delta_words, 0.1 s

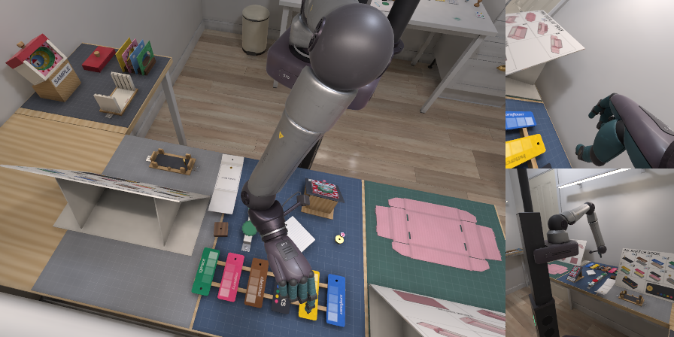R 127 640 94, 13 81 -57, 44 -56 -70, 34, tips 15 13 124, 15 81 125, 6 44 74, -10 40 66, -21 39 59. Base. Camera 1644, 4 83 55, 100 -4 0

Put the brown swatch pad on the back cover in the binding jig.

R left 25 down 29 away 27 tipnear 1 ccw 14 tipleft 13 close 1t500500500i500500500m500500500r500500499l501500499 B500500500
